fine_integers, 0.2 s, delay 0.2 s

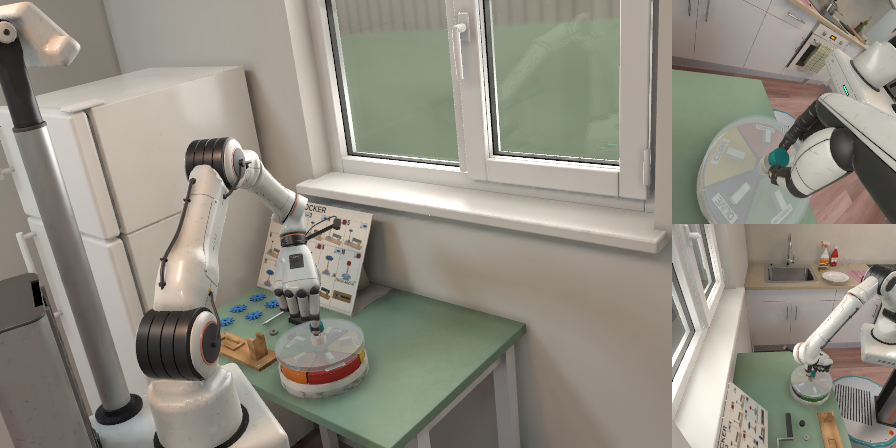R 430 341 143, 1 0 -100, -41 -91 0, 13, tips 22 44 176, 22 92 177, 10 64 89, -14 60 80, -31 59 73. Base. Camera -69 -1045 957, 37 86 -36, 88 -44 -15
43003,34116,14259,30681,-6637,133,1337,2184,4362,17614,2191,9228,17739,960,6429,8860,-1412,6023,8008,-3090,5911,7256,0,0,0

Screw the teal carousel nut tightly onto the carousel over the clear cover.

43049,34099,13215,30688,-6636,143,0,2272,5771,17230,2365,7908,17393,962,6431,8852,-1432,6061,7986,-3033,5907,7252,25,-9,-1
